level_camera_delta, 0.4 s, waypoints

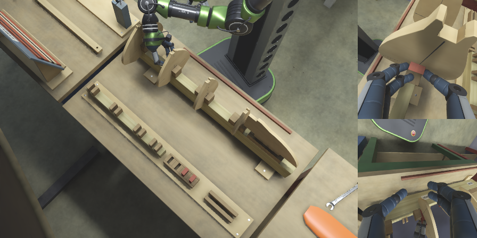R 72 1282 919, 3 81 -58, 84 -33 -43, 41, tips 0 -29 145, 12 29 147, -12 29 146. L -52 1249 702, 46 82 -35, -46 -13 -88, 21, tips 0 19 144, 12 -25 147, -12 -14 145. Base. Camera 1424, -1 94 34, 100 1 0

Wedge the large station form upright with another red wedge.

R500500500500500500501t500500500i500500500m500499500 L501501499500500500525t500516502i500495500m500486502 B500500500
